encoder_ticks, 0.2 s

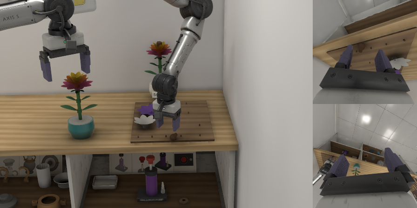R joints 76 35 -76 105 81 -98 68, 505 -139 493, 0 0 -100, 0 -100 0, 94. L joints 21 61 -91 105 29 -52 -171, 192 359 81, -4 8 -100, -88 -48 0, 60. Torso joints 594. Base. Camera 1715 -580 927, -80 46 -39, 52 86 -3
2918,2450,1180,3247,2967,929,2822,94,2288,2743,1008,3238,2379,1459,102,60,594,0,0,2048

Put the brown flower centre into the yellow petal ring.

2918,2451,1180,3248,2967,929,2822,94,2315,2737,976,3228,2381,1457,98,60,593,0,0,2048
